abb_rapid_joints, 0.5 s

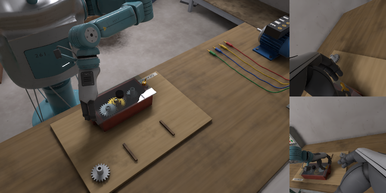R joints 100 62 -20 117 -69 91 -92, 436 -205 294, -12 82 -56, 98 0 -21, 96, tips 15 -12 123, 21 106 124, 4 106 125. L joints 125 17 -90 89 77 -71 53, 617 -7 91, 0 0 -100, -92 39 0, 37, tips 17 -20 124, 24 -72 125, 6 -71 126. Torso joints 126. Camera 1074 -132 655, -55 39 -74, 56 83 3
T_ROB_R: MoveAbsJ [99.6,62.4,-20.4,116.6,-68.9,90.9,-92.1], vmax, fine, tool0;
T_ROB_R: g_MoveTo 96.0;
T_ROB_R: Set_thumb [15.0,-12.0,123.1];
T_ROB_R: Set_index [21.2,105.6,124.3];
T_ROB_R: Set_middle [4.0,106.3,125.3];
T_ROB_L: MoveAbsJ [125.0,17.3,-90.5,88.9,77.2,-71.1,53.0], vmax, fine, tool0;
T_ROB_L: g_MoveTo 36.6;
T_ROB_L: Set_thumb [16.9,-19.9,124.4];
T_ROB_L: Set_index [23.5,-71.7,125.4];
T_ROB_L: Set_middle [5.8,-71.3,125.7];
Set_torso [125.8];

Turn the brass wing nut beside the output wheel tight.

T_ROB_R: MoveAbsJ [99.6,62.4,-20.5,116.6,-68.9,90.9,-92.1], vmax, fine, tool0;
T_ROB_L: MoveAbsJ [124.2,18.5,-90.1,87.8,77.7,-70.2,49.5], vmax, fine, tool0;
T_ROB_L: g_MoveTo 35.1;
T_ROB_L: Set_thumb [11.9,-21.6,124.6];
T_ROB_L: Set_middle [5.8,-70.8,125.7];
